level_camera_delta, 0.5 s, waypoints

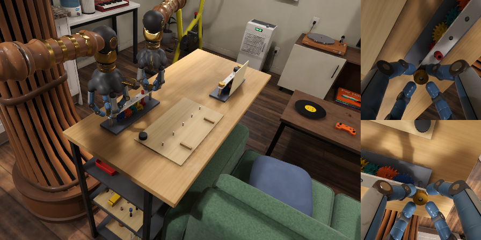R -202 609 752, 0 100 0, -88 0 -48, 34, tips 0 -26 179, 28 0 179, 0 27 179, -28 0 179. L -65 607 964, 0 100 1, -68 0 -74, 34, tips 0 27 179, 27 0 179, 0 -27 179, -28 0 179. Camera 703, 7 64 77, 99 -11 0

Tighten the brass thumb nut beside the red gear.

R500500500500505500478t500505499i492500500m500493499r507500499 L500500500500505500478t500494499i491500499m500510498r509500499
